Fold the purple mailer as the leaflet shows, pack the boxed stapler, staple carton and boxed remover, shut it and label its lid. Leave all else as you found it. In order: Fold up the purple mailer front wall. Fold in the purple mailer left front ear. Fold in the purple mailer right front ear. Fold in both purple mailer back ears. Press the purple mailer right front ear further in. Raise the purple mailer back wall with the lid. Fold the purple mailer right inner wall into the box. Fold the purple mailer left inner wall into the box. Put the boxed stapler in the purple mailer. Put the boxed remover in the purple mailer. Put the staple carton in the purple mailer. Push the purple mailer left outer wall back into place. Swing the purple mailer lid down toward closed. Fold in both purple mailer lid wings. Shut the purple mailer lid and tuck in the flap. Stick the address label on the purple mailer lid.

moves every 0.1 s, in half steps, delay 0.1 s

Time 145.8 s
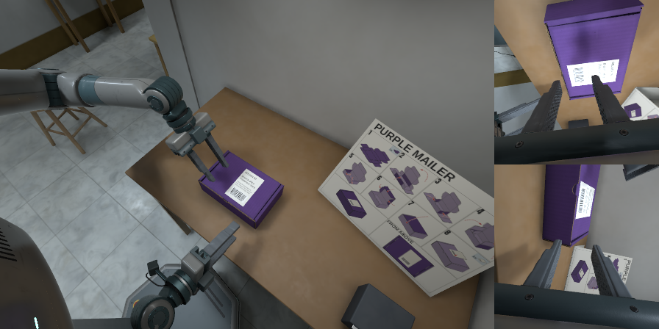C558 R492667293557535575521406527050e440638159 L474658339540586470561499579050e361603374

L402482579
L430488556
hold
L488496509
hold
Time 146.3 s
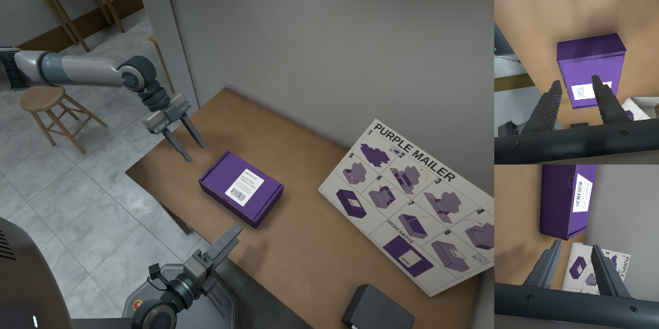C558 R492667292557534574521406527050e440638158 L459655351540586470561499579050e348593375

hold
hold
hold
hold
hold
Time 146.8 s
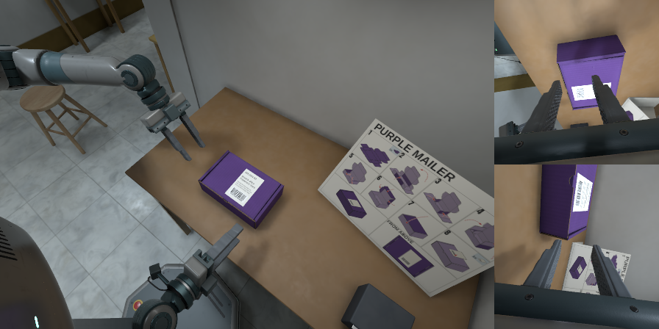C558 R493667292557534574521406527050e440638158 L459655352540586470561499579050e348593375

hold
hold
hold
hold
hold
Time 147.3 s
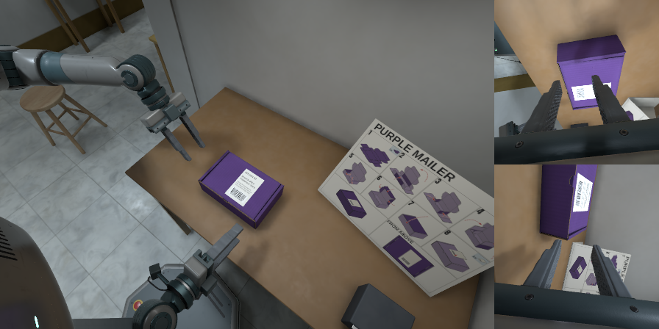C558 R493667292557534574521406527050e440638158 L459655351540586470561500579050e348593375

hold
hold
